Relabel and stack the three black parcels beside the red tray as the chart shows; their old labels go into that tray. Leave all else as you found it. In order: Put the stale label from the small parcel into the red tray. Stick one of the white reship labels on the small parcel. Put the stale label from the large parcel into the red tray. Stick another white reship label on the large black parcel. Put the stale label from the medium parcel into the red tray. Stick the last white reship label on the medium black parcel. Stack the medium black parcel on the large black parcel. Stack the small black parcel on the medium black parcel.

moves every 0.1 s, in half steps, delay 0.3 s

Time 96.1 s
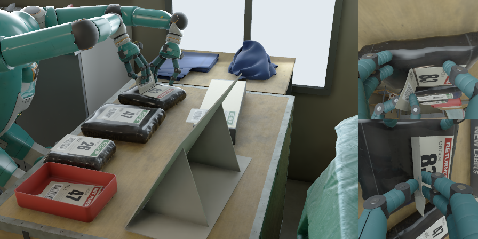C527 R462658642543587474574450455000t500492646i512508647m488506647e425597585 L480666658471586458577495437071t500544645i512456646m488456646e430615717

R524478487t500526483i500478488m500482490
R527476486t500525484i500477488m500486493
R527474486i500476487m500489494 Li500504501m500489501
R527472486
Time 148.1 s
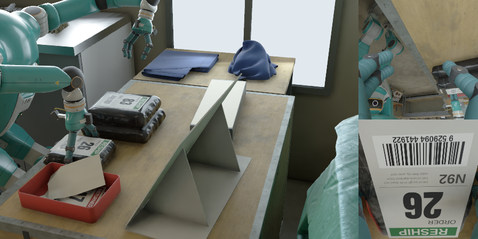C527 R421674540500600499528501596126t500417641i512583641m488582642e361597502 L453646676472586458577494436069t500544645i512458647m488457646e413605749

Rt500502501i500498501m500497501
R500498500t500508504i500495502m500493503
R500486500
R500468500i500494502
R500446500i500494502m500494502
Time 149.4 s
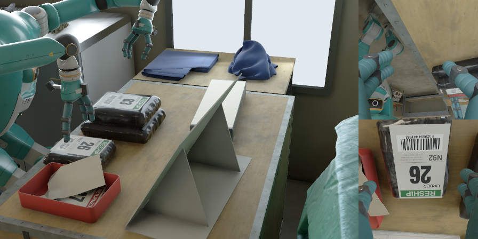C527 R421650541500600499528501596119t500430646i512566648m488567648e358593502 L453646676472586458577494436069t500544645i512458647m488457646e413605749

Rt500504500i500495500m500496500
Rt500503500i500495500m500496500
Rt500503500i500495500m500496500
Rt500503500i500495500m500496500
Rt500503500i500495500m500496500
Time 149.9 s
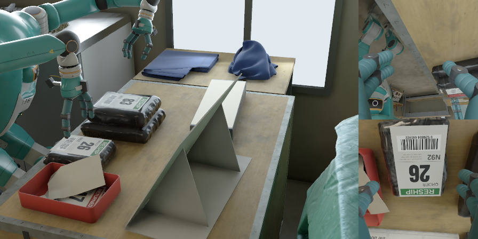C527 R421649541500600499528501596110t500435646i512562647m488563647e359593502 L453646676472586458577494436069t500544645i512458647m488457646e413605749

Rt500503500i500495500m500495500
Rt500503500i500495500m500495500
Rt500503500i500495500m500495500
Rt500503500i500495500m500495500
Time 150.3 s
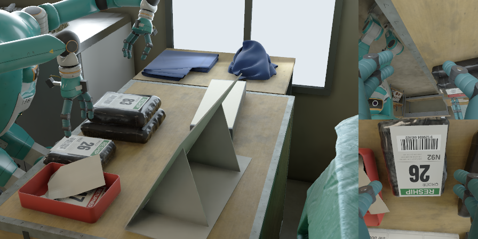C527 R421649541500600499528501596101t500439646i512556647m488558647e359593502 L453646676472586458577494436069t500544645i512458647m488457646e413605749

Rt500504500i500495500m500495500
Rt500504500i500495500m500495500
Rt500504500i500495500m500495500
Rt500504500i500495500m500495500
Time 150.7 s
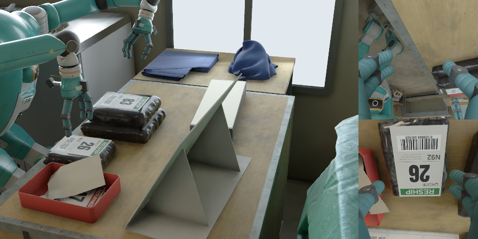C527 R421649541500600499528501596093t500442646i512551647m488553647e359593502 L453646676472586458577494436069t500544645i512458647m488457646e413605749

Rt500504500i500495500m500495500
Rt500505500i500495500m500495500
Rt500505500i500495500m500495500
Rt500504500i500495500m500495500
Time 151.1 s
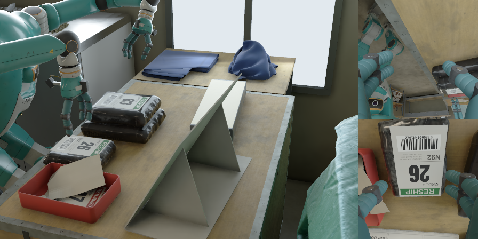C527 R421649541500600499528501596081t500448646i512545646m488546647e359593502 L453646676472586458577494436069t500544645i512458647m488457646e413605749

Rt500504500i500495500m500495500
Rt500504500i500495500m500495500
Rt500504500i500495500m500495500
Rt500505500i500495500m500495500
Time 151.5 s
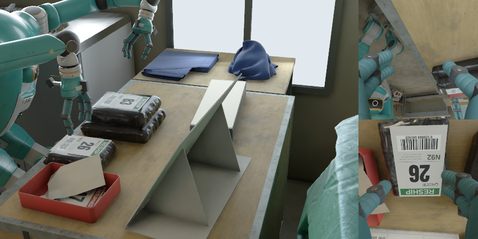C527 R421649541500600499528501596071t500453646i512539646m488541647e359593502 L453646676472586458577494436069t500544645i512458647m488457646e413605749

Rt500505500i500495500m500495500
Rt500505500i500495500m500495500
Rt500505500i500495500m500495500
Rt500505500i500495500m500495500
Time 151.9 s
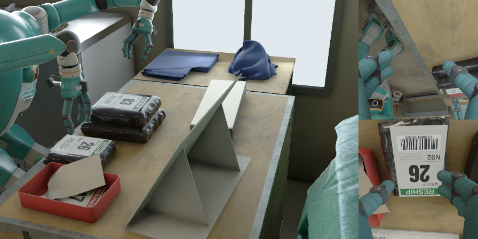C527 R421649541500600499528501596059t500458646i512533647m488535647e359593502 L453646676472586458577494436069t500544645i512458647m488457646e413605749

Rt500505500i500495500m500495500
Rt500505500i500495500m500495500
Rt500506500i500495500m500495500
Rt500506500i500495500m500495500
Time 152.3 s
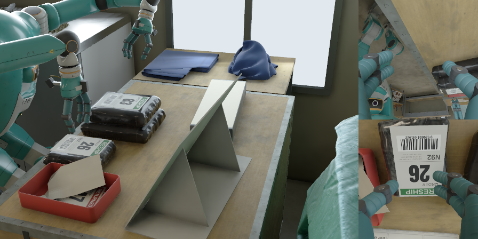C527 R421649541500600499528501596047t500464646i512527647m488529647e359593502 L453646676472586458577494436069t500544645i512458647m488457646e413605749

Rt500506500i500495500m500495500
Rt500501500i500506500m500504500
Rt500490500i500515500m500514500
Rt500481500i500524500m500521500
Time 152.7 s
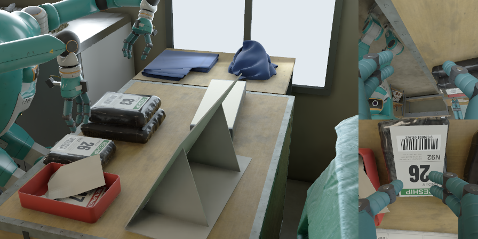C527 R421649541500600499528501596035t500471646i512521647m488523647e359593502 L453646676472586458577494436069t500544645i512458647m488457646e413605749

Rt500477500i500522501m500525500
Rt500473500i500527500m500527500
Rt500473500i500524500m500524500
Rt500474497i500526498m500524498
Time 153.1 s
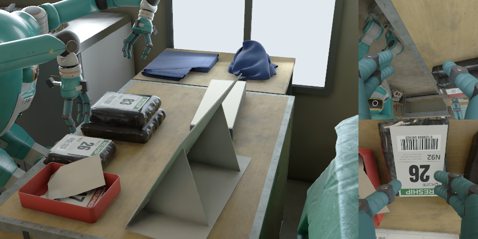C527 R421649541500600499528501596053t500464646i512533647m488534647e359593502 L453646676472586458577494436069t500544645i512458647m488457646e413605749

Rt500475491i500526492m500525492
Rt500475486i500527487m500527487
Rt500476483i500526485m500527485
Rt500483486m500521487
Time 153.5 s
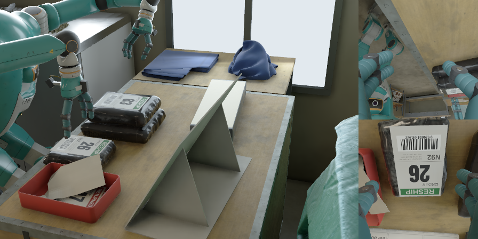C527 R421649541500600499528501596118t500430646i512565647m488565647e359593502 L453646676472586458577494436069t500544645i512458647m488457646e413605749

Rt500491492i500511493
Ri500506496
R500506500t500505504i500493504m500493504
R501520498t500512510i500487508m500487508
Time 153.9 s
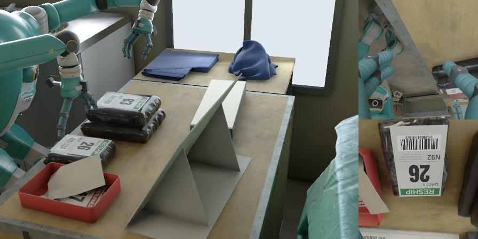C527 R421649541500600499528501596126t500401629i512596633m488597632e359593502 L453646676472586458577494436069t500544645i512458647m488457646e413605749

R500536496t500512510i500488508
R498552495t500504504i500496502m500496503
R500560496501500498500t500504503i500497502m500497502
R499564497i500496503m500497502
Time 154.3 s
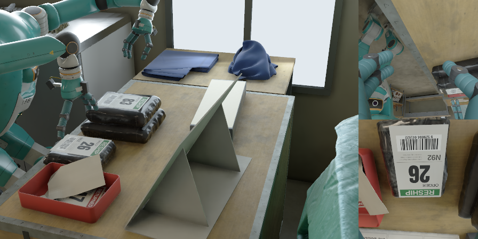C527 R421651541500600499528501596126t500403630i512593634m488594634e359593502 L453646677472586458577494436069t500544645i512458647m488457646e413605749

R499560497t500501501i500499501m500499501
R500552500t500504502i500497501m500497502
R500542500t500501501i500501499m500500501
R500534500m500500499
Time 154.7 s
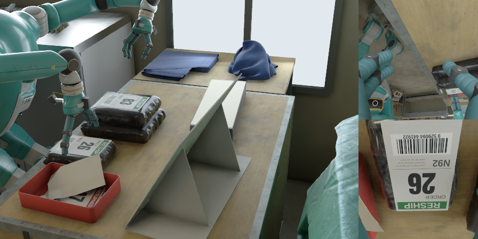C527 R421662540500600500528500596126t500410636i512588638m488588638e359595502 L453646676472586458577494436069t500544645i512458647m488457646e413605749

R500526500m500501499
hold
hold
R500500500
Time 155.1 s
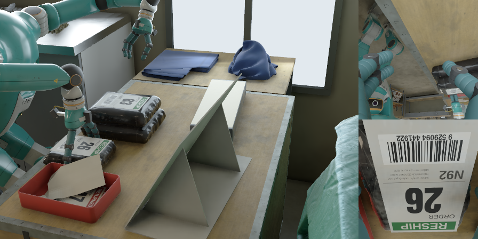C527 R421673540500600500528500596126t500412637i512586639m488586639e360597502 L453646676472586458577494436069t500544645i512458647m488457646e413605749

hold
Rt500506504i500496503m500495503
hold
Rt500506503i500495503m500496503
Rt500501500i500495503m500496502
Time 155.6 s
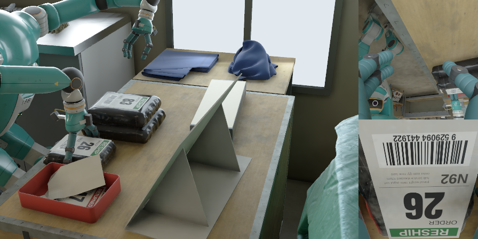C527 R421675540500600500528500596126t500412638i512587638m488587638e361597502 L453646676472586458577494436069t500544645i512458647m488457646e413605749

Rt500499500i500495503m500496503
Rt500497499m500496503
Ri500501499m500500501
Rt500507503i500497501m500498501
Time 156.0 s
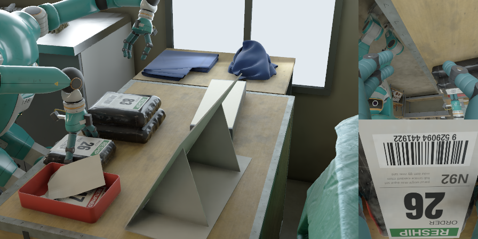C527 R421675540500600500528500596126t500417640i512581642m488581642e361597502 L453646676472586458577494436069t500544645i512458647m488457646e413605749

Ri500498501
Rt500507503i500495503m500494502
Rt500504502i500494503
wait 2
R500498500
R500496500
R501492498
R501488498
R500488500
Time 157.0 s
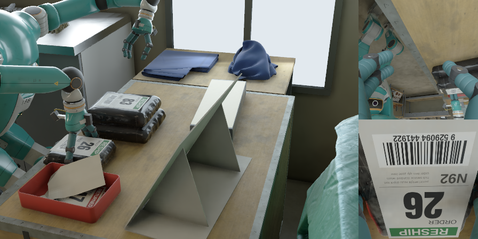C527 R421674540500600500528500596126t500418641i512579644m488579643e361597502 L453646677472586458577494436069t500544645i512458647m488457646e413605749

R500488500t500505503m500497502
Rt500505503i500496502m500496502
R500496500t500507503i500494502m500494502
Rt500509504i500492503m500492503
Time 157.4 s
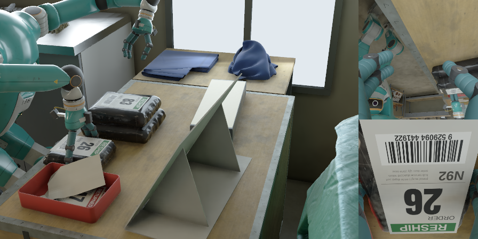C527 R421673540500600500528500596126t500419642i512577645m488577644e360597502 L453646676472586458577494436069t500544645i512458647m488457646e413605749

Rt500510504i500491503m500491503
Rt500515506i500488505m500487505
Rt500516506i500487505
R500498500t500517507i500486505m500486506
R500496500
R500496500t500519507i500485505m500485505
R500494500
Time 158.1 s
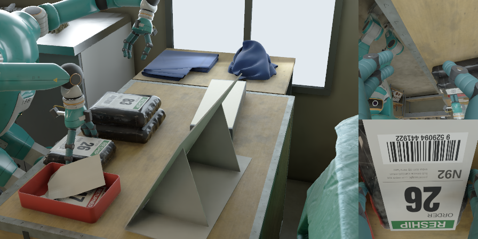C527 R421672540500600500528500596126t500420643i512575646m488575645e360596502 L453646676472586458577494436069t500544645i512458647m488457646e413605749

R500492500t500521507i500484505m500483505
hold
R500496500t500523507i500483505m500482505
Rt500524507i500482505
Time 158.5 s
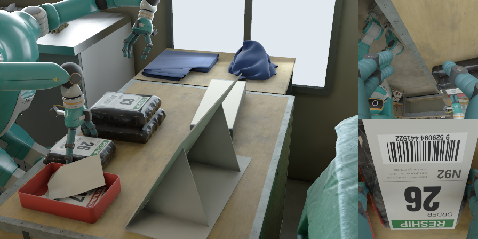C527 R421671540500600500528500596126t500420643i512575646m488575646e360596502 L453646676472586458577494436069t500544645i512458647m488457646e413605749

Rt500525508i500481506m500480506
R500496500
R500482500t500527508i500480506m500479506
R500464500
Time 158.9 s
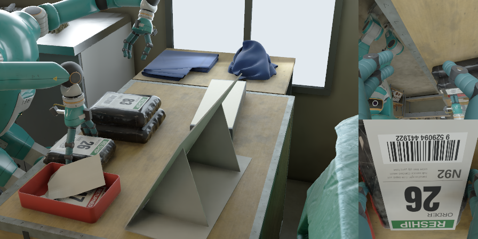C527 R421671540500600500528500596126t500421643i512575646m488575646e360596502 L453646676472586458577494436069t500544645i512458647m488457646e413605749

R500444500t500529508i500478506m500477506
R500430500
R499424502t500531509i500476506m500475507
R499422502
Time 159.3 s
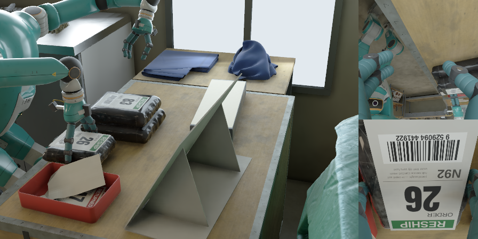C527 R421666540500600500528500596126t500421643i512575646m488575646e359595502 L453646676472586458577494436069t500544645i512458647m488457646e413605749

R503422508t500533508i500475506m500474507
R511426519502502501500
R525446545t500535509i500474506m500473507
R538468569t500536509i500473507m500472507e581512516
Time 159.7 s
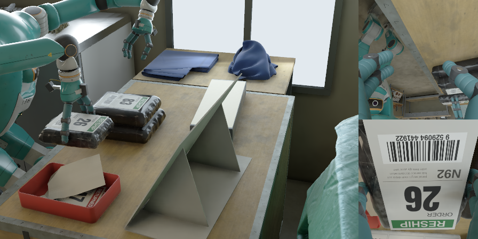C527 R421652540501600500528500596126t500421643i512574646m488575646e357593502 L453646676472586458577494436069t500544645i512458647m488457646e413605749

R545488583t500537509m500471507
R548496587t500538509i500472507m500470507
R548502587
R549502587500502500500
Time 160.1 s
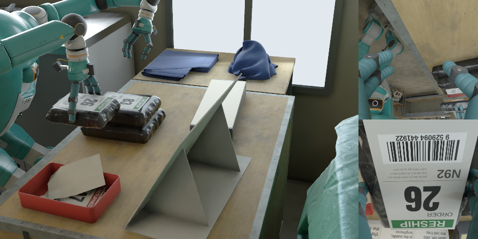C527 R428640551500600500528499596126t500421643i512574646m488574646e368595504 L453646676472586458577494436069t500544645i512458647m488457646e413605749

R549502587
R546502586e580508560
R539500576e563502554
R534500565e549500547
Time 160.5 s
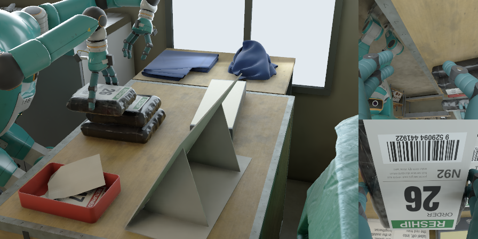C527 R438640570500600500529500596126t500421643i512574646m488574646e389598513 L453646676472586458577494436069t500544645i512458647m488457646e413605749

R525500545
R517498530
R507498514
hold
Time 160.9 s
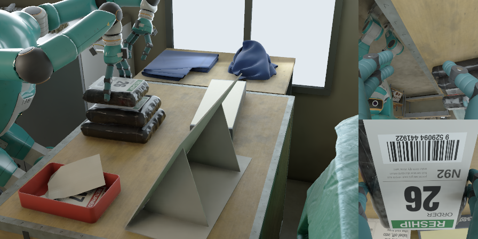C527 R446641585500600500529500596126t500421643i512574646m488574646e404600525 L453647676472586458577494436069t500544645i512458647m488457646e413605749

R500498500
hold
R500500500e498492499 Le501492498
R504508502
R508518502500498500500
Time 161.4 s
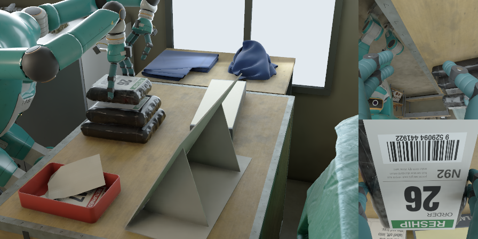C527 R448641588500600500529500596126t500421643i512574646m488574646e407600529 L453646676472586458577494436069t500544645i512458647m488457646e413605749

R506522501
R504516502
R500512500
R500510500
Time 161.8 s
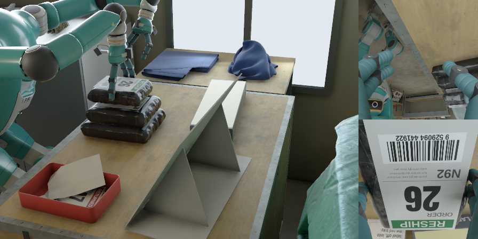C527 R449643588500600500529500596126t500421643i512574646m488574646e407600529 L453646677472586458577494436069t500544645i512458647m488457646e413604749

hold
hold
R500498500500500500500
hold
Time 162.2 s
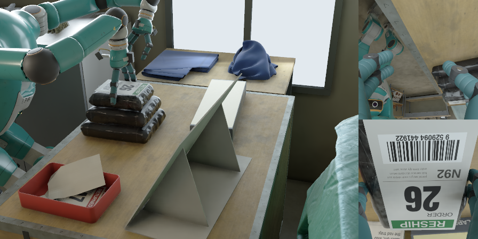C527 R449646588500600500529500596126t500420643i512574646m488574646e408601529 L453646677472586458577494436069t500544645i512458647m488457646e413604749

hold
hold
R500502500t500533509i500476506m500474507
Rt500513505i500490503m500489504
Rt500499500i500501500m500501500
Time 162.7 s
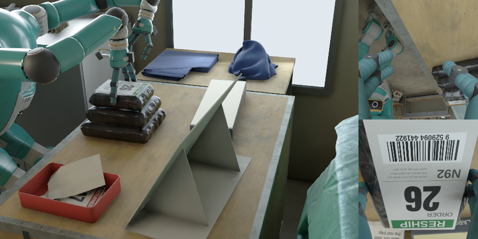C527 R449646588500600500529500596126t500420643i512574646m488575646e408601529 L453646677472586458577494436069t500544645i512458647m488457646e413604749

Rt500498499i500502499m500502499
Rt500498499i500503499m500502499
Rt500498498i500503498m500503498
Rt500493494i500509494m500509494
Rt500495496i500507495m500508495
Rt500498498m500505496
Rt500501501m500501499
R500498500
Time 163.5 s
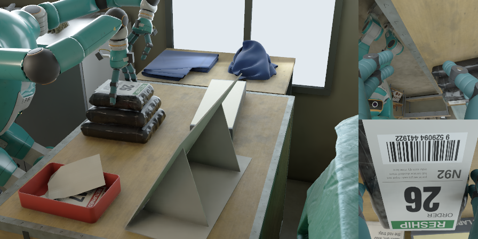C527 R449646588500600500529500596126t500416641i512578644m488579644e408601529 L453646676472586458577494436069t500544645i512458647m488457646e413604749

R500486500
R500468500502500501500
R499448497
R497432492e494462504
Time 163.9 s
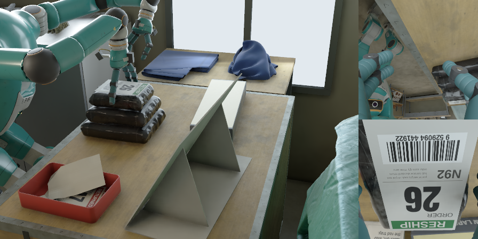C527 R449646588500600500529500596126t500413639i512585640m488585640e408601529 L453646676472586458577494436069t500544645i512458647m488457646e413604749

R493438468495498502500e481450493
R486456436488496501500e468458478
R482476412486496502500e454468463
R481492400485496504500e453482460
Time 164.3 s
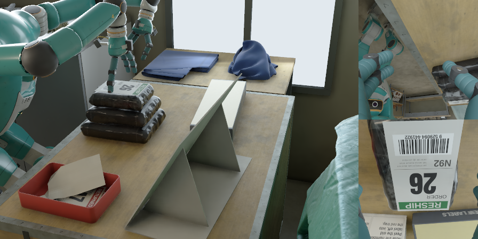C527 R449634587500600500528500596126t500414639i512585640m488585640e407596529 L453646677472586458577494436069t500544645i512458647m488457646e413605749

R480498398485494504500e453492460
R479502399483494503500
R480506402483496503500
R480514407483494503500
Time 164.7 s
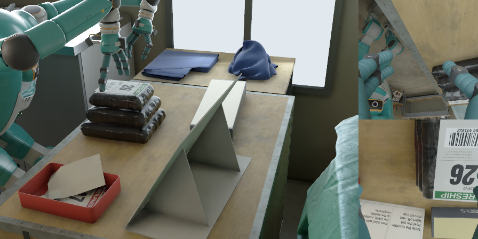C527 R445629567498599490525510596126t500414639i512585640m488585640e398589522 L453646676472586458577494436069t500544645i512458647m488457646e413604749

R482522412483494503500
R483530415482494505500
R483538419480494504500
R485544424480494504500
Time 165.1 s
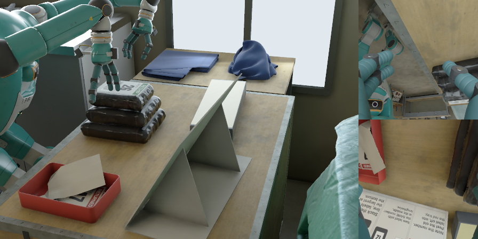C527 R441632546497598478520522595126t500414639i512585640m488585640e388590514 L453646676472586458577494436069t500544645i512458647m488457646e413604749

R487548430483494503500
R486552431483494503500
R485552433483494503500
R487550439483494503500
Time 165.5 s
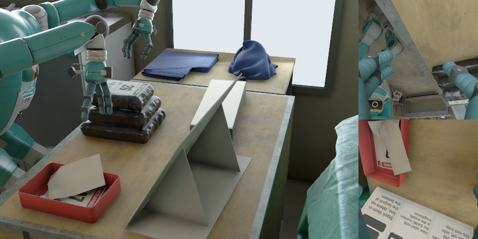C527 R437640529495594465515535592126t500414639i512585640m488585640e380593509 L453646677472586458577494436069t500544645i512458647m488457646e413604749

R489542448486496502500
R491530463488496501500
R496516480
hold
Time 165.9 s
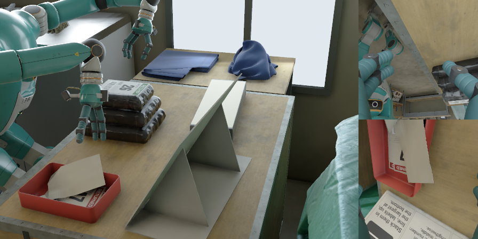C527 R434650516495589455511545589126t500414639i512585640m488585640e374595506 L453646676472586458577494436069t500544645i512458647m488457646e413604749

hold
R497504488497500501500t500504502i500499501m500498501
R496508476496500500500t500512506i500490506m500490506
R494510471496502500500t500512506i500489506m500489506
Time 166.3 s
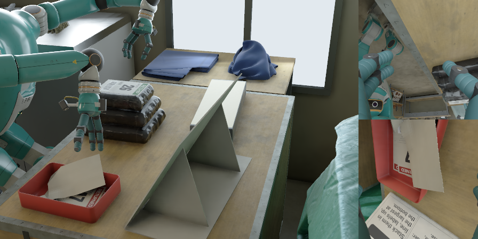C527 R433654511495587451509550586126t500414639i512585640m488585640e372596505 L453646677472586458577494436069t500544645i512458647m488457646e413604749

R494508471496502500500t500509504i500489505m500489505
R497504474496500500500t500506502i500490503m500490503
R497500479t500504501i500492501m500493501
R498496481497500501500t500504500i500494500m500495500
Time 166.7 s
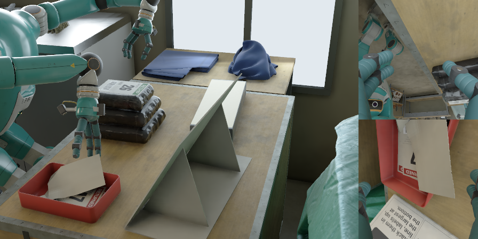C527 R432655506494585448509552585126t500424644i512576645m488576645e370596504 L453646676472586458577494436069t500544645i512458647m488457646e413604749

R498494481497500501500t500505500i500495500m500496500
R500492482t500503500m500497500
R500492482t500503500
R497494483500502500500t500501501i500497501m500498501
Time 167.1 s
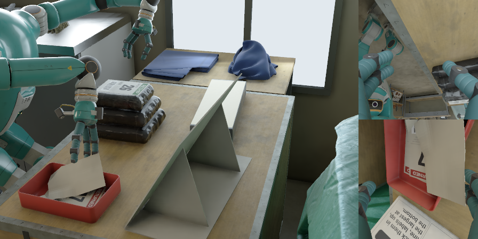C527 R432655501494584446509554584119t500431646i512566647m488567647e368596503 L453646676472586458577494436069t500544645i512458647m488457646e413604749

R493496481t500509502i500491501m500492501
R491500478500504500500t500502500i500498500m500499500
R489502477500508500500t500508501i500495501m500494501
R489504477500508500500t500497498i500505499m500504499
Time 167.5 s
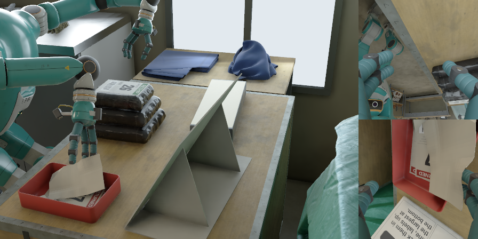C527 R431654497494584446509554583112t500434646i512563647m488564647e367596503 L453646676472586458577494436069t500544645i512458647m488457646e413604749

R491504478500506500500
R491502478500506500500
R490502480500506500500
R493500486t500499500
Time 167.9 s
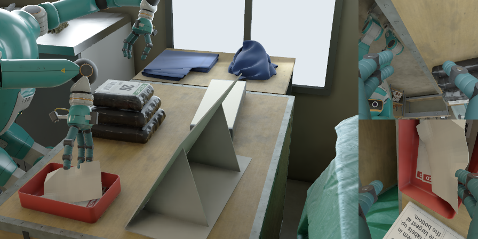C527 R429654493491584446513554583105t500438646i512560647m488561647e364595503 L453646676472586458577494436069t500544645i512458647m488457646e413604749

hold
hold
hold
hold
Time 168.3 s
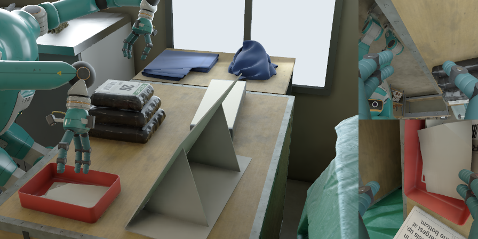C527 R427654489489584447516554582111t500435645i512563646m488564647e363595502 L453646676472586458577494436069t500544645i512458647m488457646e413604749

R492486507505502498500t500497500i500504500m500504500
R484468515512504497500t500490500i500510500m500510500
R473448520520506494500m500509500
R466436526525506494500
